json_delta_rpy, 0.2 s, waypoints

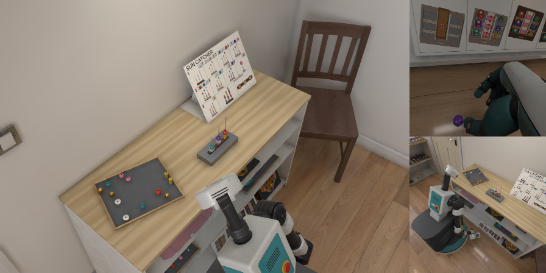R 248 -346 108, 16 34 -93, 79 -61 -9, 20, tips 15 22 124, 15 71 126, 7 43 74, -9 40 66, -21 39 60. Base. Camera -83 588 2063, 39 -58 -72, -83 -56 0

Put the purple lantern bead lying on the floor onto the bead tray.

{"arm": {"position": {"x": 10.6, "y": -3.3, "z": -4.8}, "rotation": {"roll": -3.4, "pitch": -2.9, "yaw": -1.4}, "grip": 0.20, "thumb": {"thumb_x": 0.1, "thumb_y": -0.2, "thumb_z": 0.0}, "index": {"index_x": -0.1, "index_y": -0.6, "index_z": 0.0}, "middle": {"middle_x": 0.0, "middle_y": 0.0, "middle_z": 0.1}, "ring": {"ring_x": 0.0, "ring_y": 0.1, "ring_z": 0.0}, "little": {"little_x": 0.2, "little_y": -0.1, "little_z": 0.1}}, "base": {"forward": 0.0, "left": -0.1, "turn_left": 0.0}}
